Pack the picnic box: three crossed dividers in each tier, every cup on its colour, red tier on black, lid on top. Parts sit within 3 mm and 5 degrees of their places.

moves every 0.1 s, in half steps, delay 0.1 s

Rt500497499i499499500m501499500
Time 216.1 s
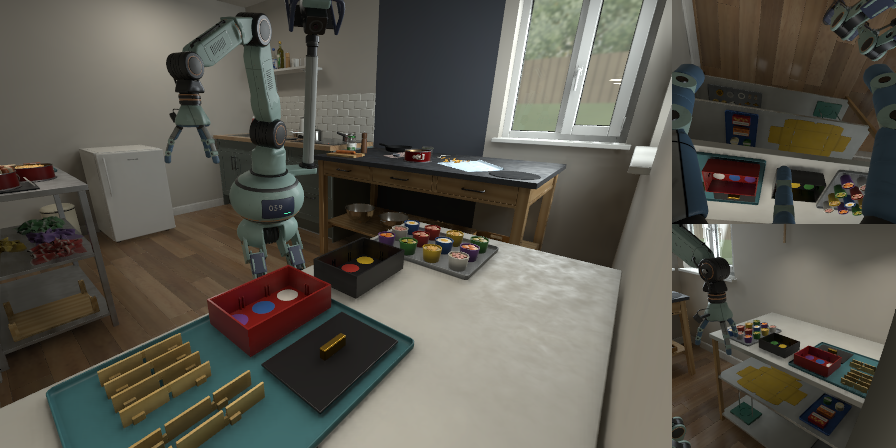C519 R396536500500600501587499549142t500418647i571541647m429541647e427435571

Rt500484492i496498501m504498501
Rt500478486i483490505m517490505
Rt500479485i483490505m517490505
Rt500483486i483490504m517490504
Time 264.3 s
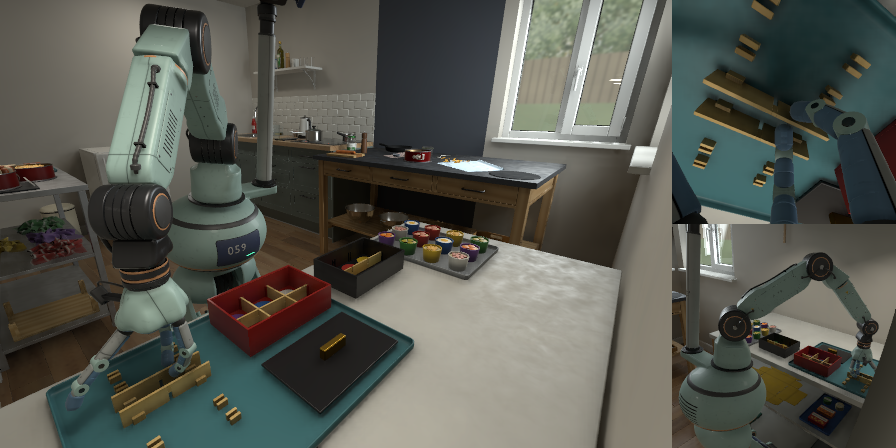C519 R437597352500600501566500575079t500389626i513508647m487508647e431473413

hold
hold
Ri495497499m505497499
hold
Ri495497498m505497498
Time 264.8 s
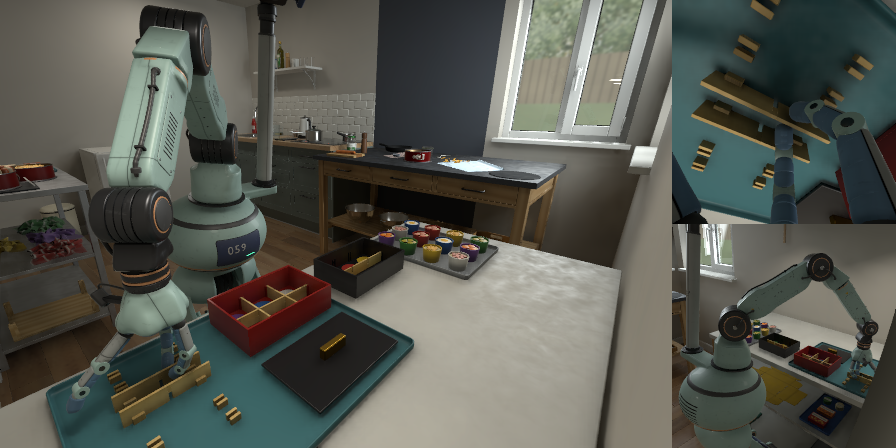C519 R437598352500600501566500575076t500389626i511506646m489506646e431473412

Ri494497498m505497498
Ri494497497m506497497
Ri493497496
Ri493498496m507498497
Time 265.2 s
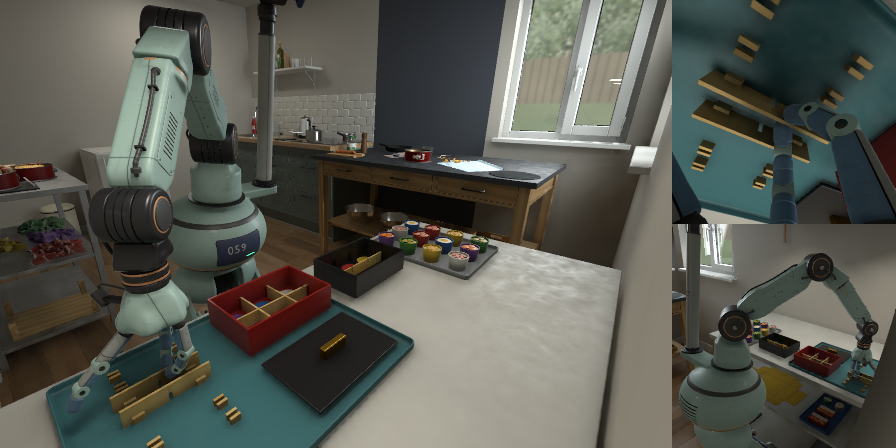C519 R437598352500600501566500575070t500389626i508503645m491504645e431473412

Ri492499496m508500497
Ri492500496m509501496
Ri491501496m509501496
hold
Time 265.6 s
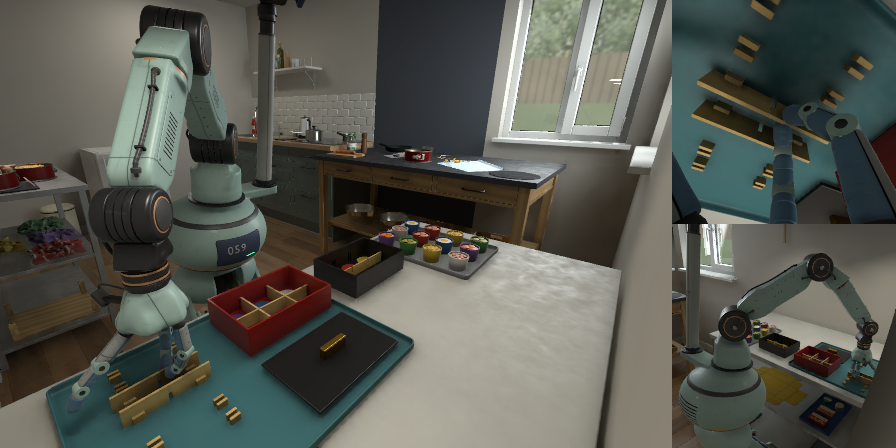C519 R437598352500600501566500575070t500389626i508503645m492504645e431473412

hold
R502480501500502500500
R503458504500504500500
R511440514500512500500
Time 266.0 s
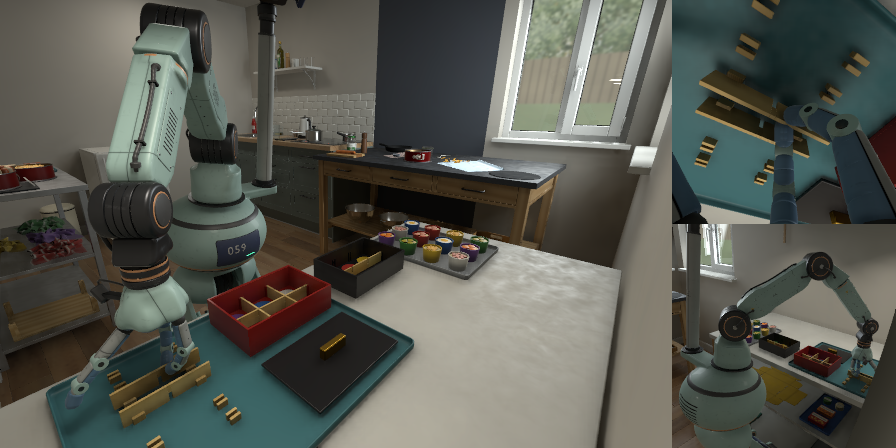C519 R437595352500600501567500574070t500389626i507504645m492504645e431472413

R525430526500520500500
R544432546500528500500
R563442564500534500500
R572456572501538498500
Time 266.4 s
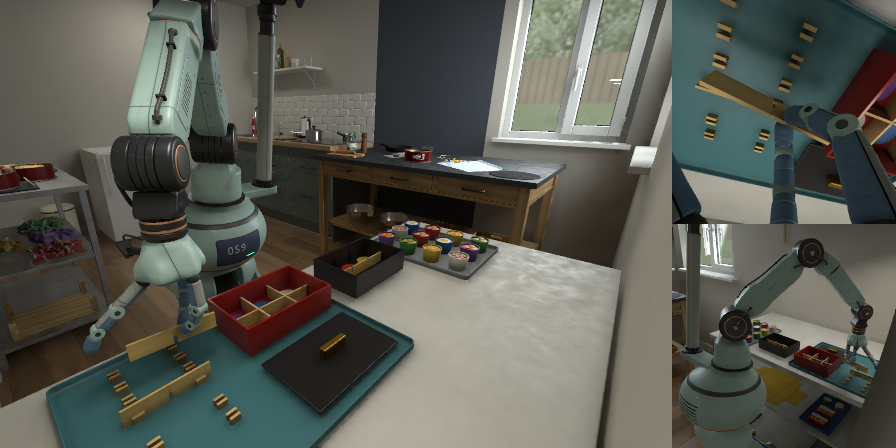C519 R444580360499600500579500561070t500389626i507504645m492504645e433461422

R575468579503542499500
R578476582503544499500
R579484580501544498500
R579490580501548498500
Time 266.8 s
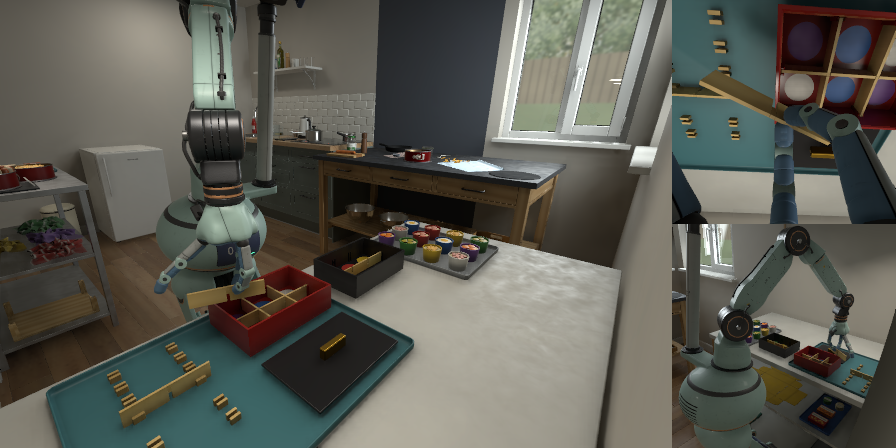C519 R461574378500600500594500533070t500389626i507504645m492504645e439452435

R580492583503550499500
R580496583503548499500
R580500583500548500500
R580502583500548500500
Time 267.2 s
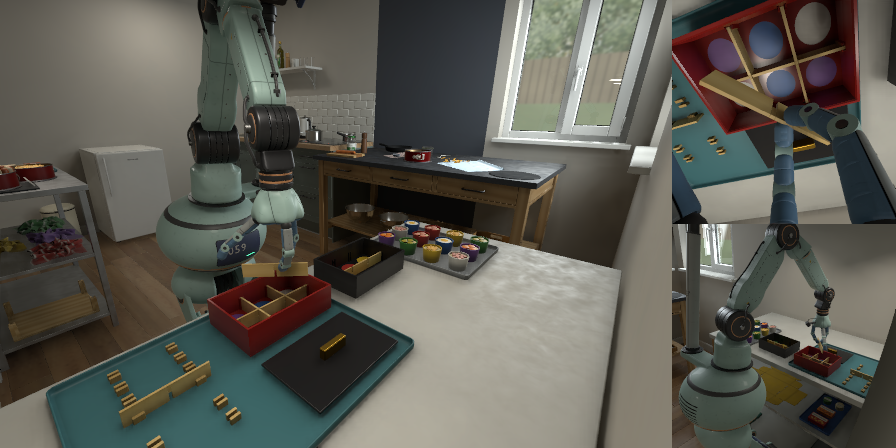C519 R478572396499600500600501497070t500389626i507504645m492505645e445447446

R580506583503548499500
R579508580503546499500
R581512581501544498500
R579514580501540498500
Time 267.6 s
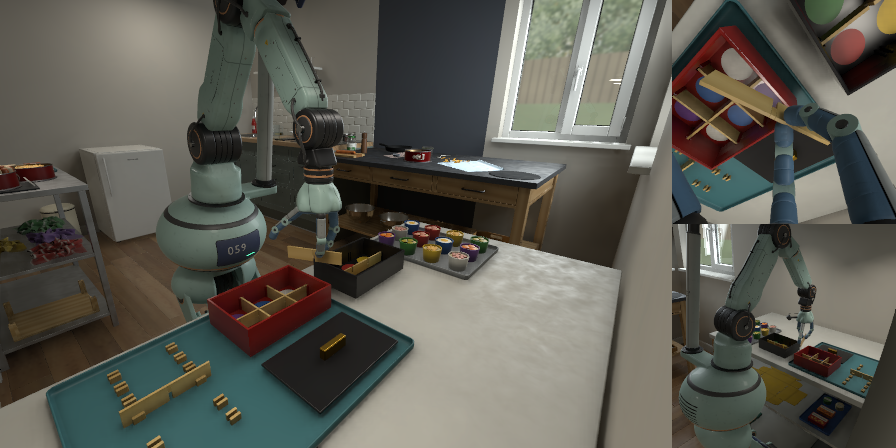C519 R495573414499600500593501462070t500389626i507504645m492505645e451446453

R576516581501538498500
R568520571501532498500
R560522560503526499500
R542524542503518499500
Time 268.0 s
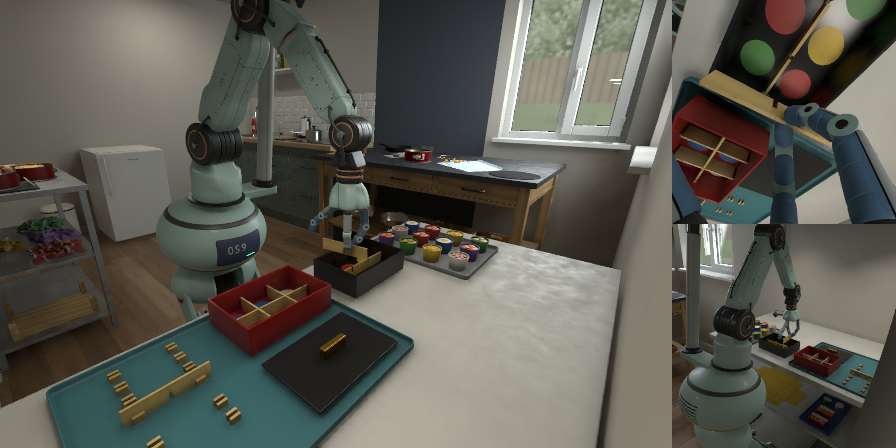C519 R510577431499600500580501439070t500389626i507504645m492505645e460448458

R525524526501510498500
R512514512
R503504504
R500500500501500498500
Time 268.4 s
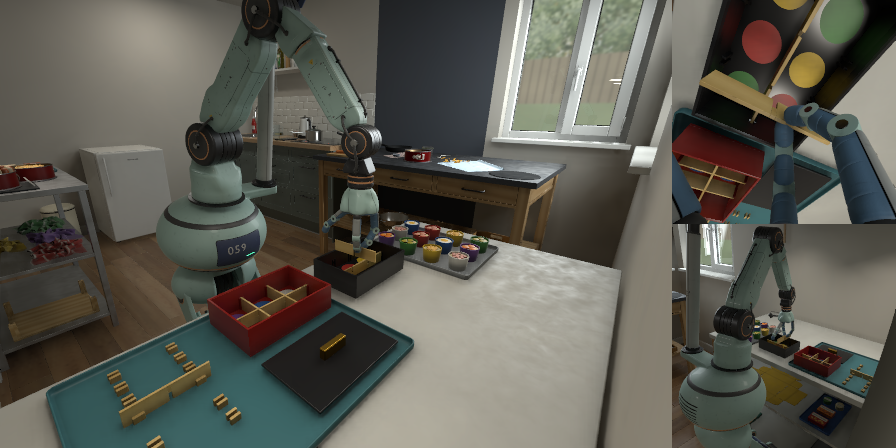C519 R515581436499600500575501434070t500389626i507504645m492505645e465451459

hold
hold
R497502501501500503500
R495502502
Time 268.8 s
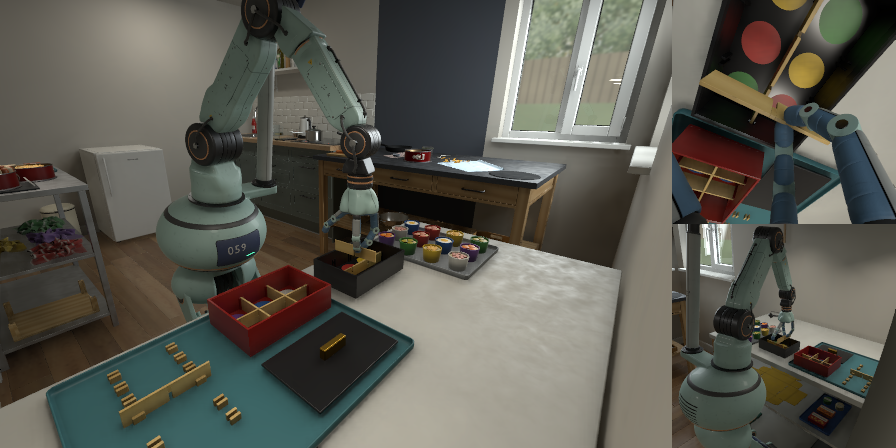C519 R515581436499600501575501434070t500389626i507504645m492505645e465451459

R496502503500500504500
R496504503500502504500
R497512501
R497522501
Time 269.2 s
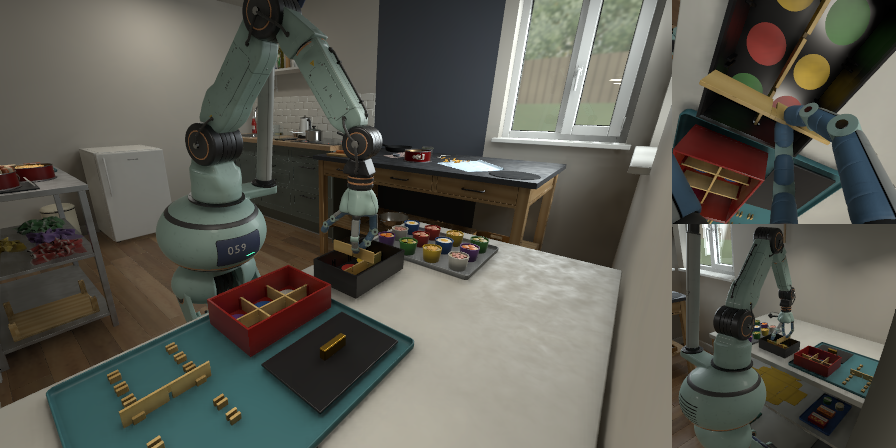C519 R514582437497600501575503433070t500389626i507504645m492505645e466452459

R500528500
R500530500
R500528500
R498524499
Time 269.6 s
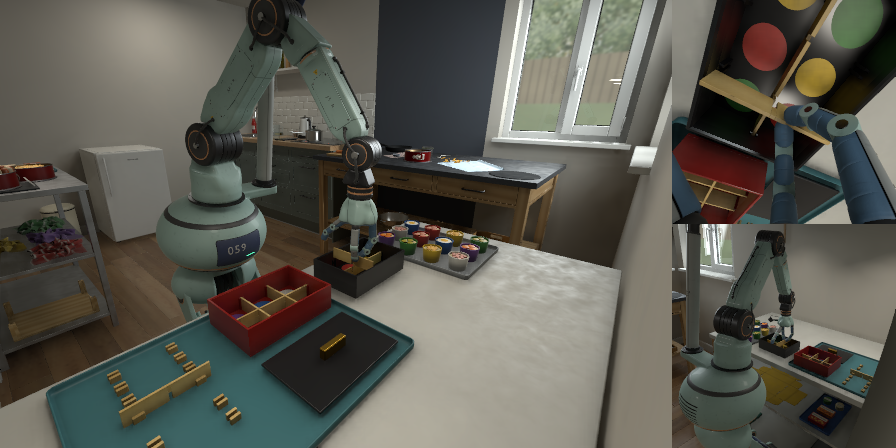C519 R514588437496600501575503433070t500389626i507504645m492505645e469455458

R498518499
R500514500
R500512500
R500510500
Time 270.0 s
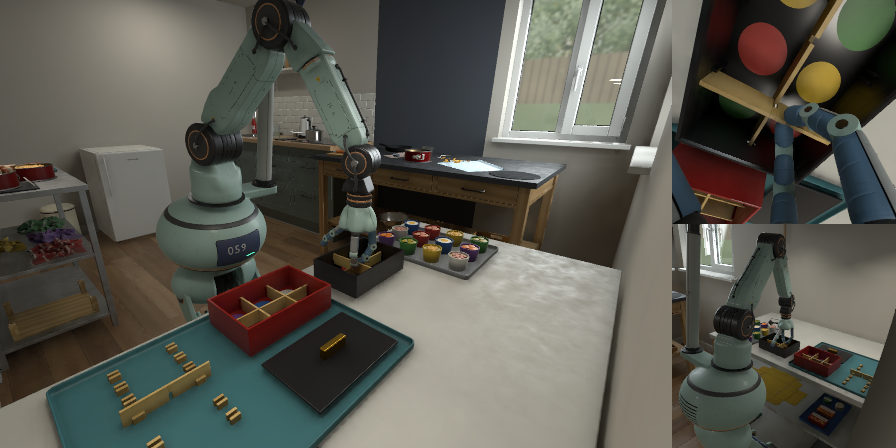C519 R514592437496600501575503433070t500389626i507504645m492505645e471457456

R500512500
R500514500
R500516500
R500514500
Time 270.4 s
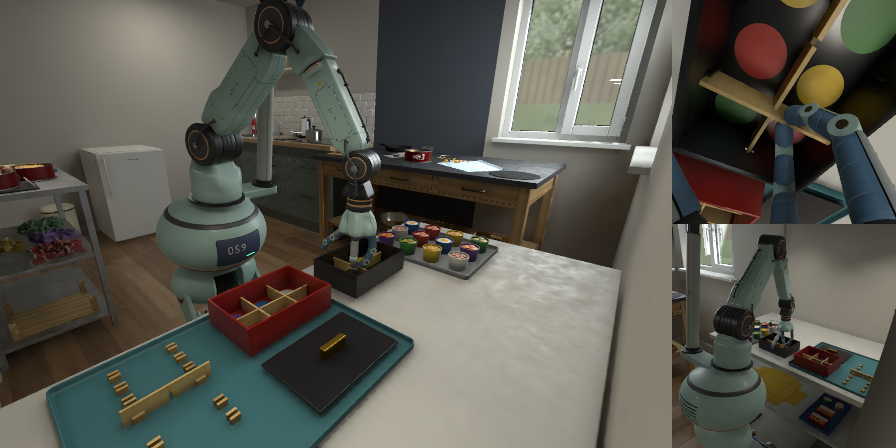C519 R514595437496600501575503433070t500389626i508505645m492505645e472459456

hold
R498502499
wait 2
Ri503502500m497502500
hold
Ri503502500m497502500
